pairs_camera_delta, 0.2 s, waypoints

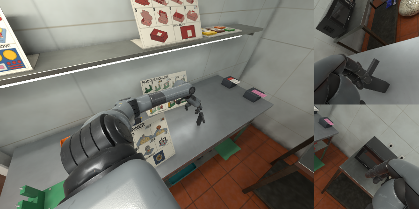R 566 190 62, 0 73 68, 81 -40 43, 96, tips 17 -13 122, 29 106 123, 6 107 125, -18 107 121. L 241 40 841, 3 56 83, -95 -23 19, 47, tips 16 -15 123, 26 -79 125, 6 -78 125, -13 -40 66. Base. Head 54 43. Camera 768, 0 -73 -68

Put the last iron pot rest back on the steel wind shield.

R: position x=+0 y=+0 z=+0 thumb thumb_x=+0 thumb_y=+0 thumb_z=+0 | L: position x=+80 y=+13 z=-2 rotation rx=+2.6 ry=-10.5 rz=-13.0 grip=-1 thumb thumb_x=+0 thumb_y=+0 thumb_z=+0 index index_x=+0 index_y=+0 index_z=+0 middle middle_x=+0 middle_y=+0 middle_z=+0 ring ring_x=+0 ring_y=+0 ring_z=+0 | base forward=+0 left=+0 turn_left=-0.1
